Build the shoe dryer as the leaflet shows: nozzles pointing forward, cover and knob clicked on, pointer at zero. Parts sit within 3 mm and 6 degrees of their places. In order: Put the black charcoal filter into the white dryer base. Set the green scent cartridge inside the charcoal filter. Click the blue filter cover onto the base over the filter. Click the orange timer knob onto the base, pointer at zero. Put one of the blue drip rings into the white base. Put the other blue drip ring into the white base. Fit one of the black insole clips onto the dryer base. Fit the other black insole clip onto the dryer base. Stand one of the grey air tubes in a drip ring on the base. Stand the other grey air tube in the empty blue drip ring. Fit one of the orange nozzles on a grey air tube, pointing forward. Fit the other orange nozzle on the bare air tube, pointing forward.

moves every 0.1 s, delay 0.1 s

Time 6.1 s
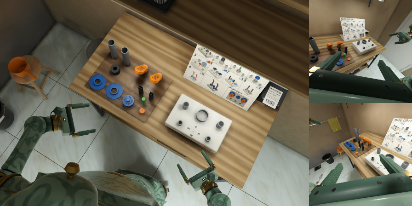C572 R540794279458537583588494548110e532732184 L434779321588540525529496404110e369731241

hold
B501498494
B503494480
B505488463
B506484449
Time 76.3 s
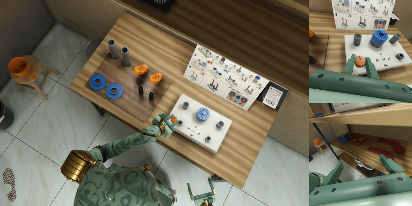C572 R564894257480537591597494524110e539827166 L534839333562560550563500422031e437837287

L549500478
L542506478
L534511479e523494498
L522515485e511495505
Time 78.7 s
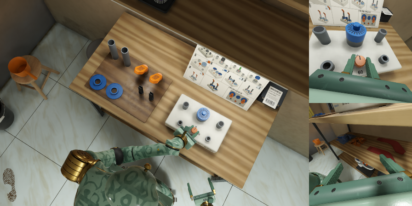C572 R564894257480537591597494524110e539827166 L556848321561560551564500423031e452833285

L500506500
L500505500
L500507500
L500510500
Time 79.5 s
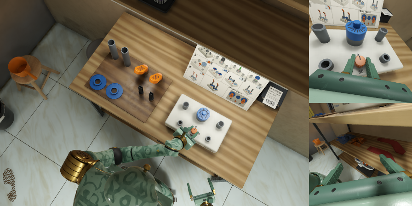C572 R564894257480537591597494524110e539827166 L556850321563558552564500423031e451833286

L500509500
L500507500
L500504500
hold
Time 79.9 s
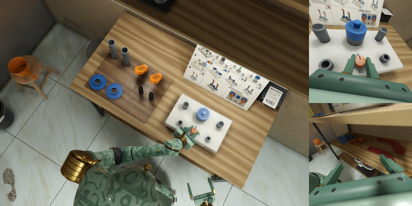C572 R564894257480537591597494524110e539827166 L556850321562559552564500423031e451834286

hold
hold
L500500500
L500498500
L500497500
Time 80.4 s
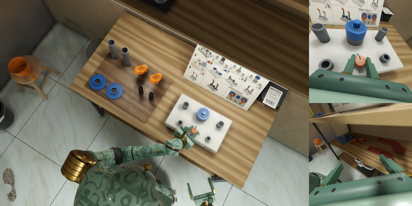C572 R564894257480537591597494524110e539827166 L556850321561560551564500423031e452834285

hold
hold
L499499500
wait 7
L500499500500500500517
hold
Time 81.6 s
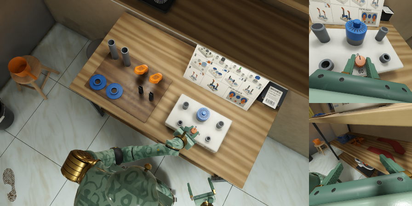C572 R564894257480537591597494524110e539827166 L556850321561560551564500423031e452833285

hold
L499501499
L498498499
L495489499
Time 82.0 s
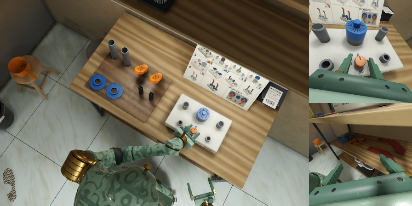C572 R564894257480537591597494524110e539827166 L556850321561560551564500423048e452833285

L490481502
L480480514500498499500
L470485527500495500500
L464490535501494500500
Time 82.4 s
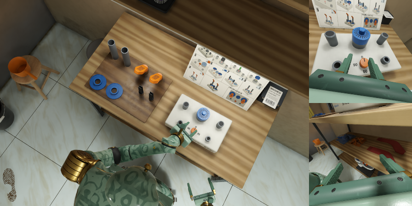C572 R564894257480537591597494524110e539827166 L550843325561560552566500425048e449834286

L461493537501493500504
L459496537501493500500e474503508
L457498534501492499503
L453500529501491499500
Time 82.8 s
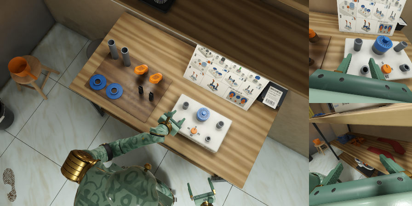C572 R564894257480537591597494524110e539827166 L533840341555559559573500431055e439835290

L450501524501490500500
L448503518501490500500e467502492
L448504515501490500505
L446505514501489500500
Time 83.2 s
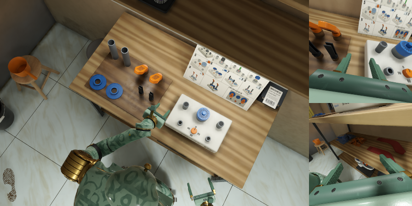C572 R564894257480537591597494524110e539827166 L511841350547558566582500442060e425836290

L447506514501489500500
L447506515501490500500
L447506517501490500505e465493490
L449506518501490499500e469492491
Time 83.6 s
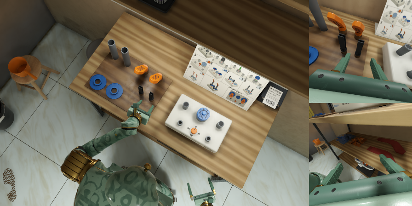C572 R564894257480537591597494524110e539827166 L489844357537557573589500455065e408835287

L450506520501490499500e470491493
L450507522501490500500
L451507524500491500500
L451507525500492500500
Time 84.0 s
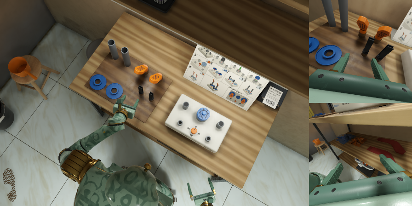C572 R564894257480537591597494524110e539827166 L467847366526556578595500468065e395831284

L453508525501493500500e476485501
L459508524501494500500e482488501
L466509522501495500500e487490503
L477509517500497500500e492494503
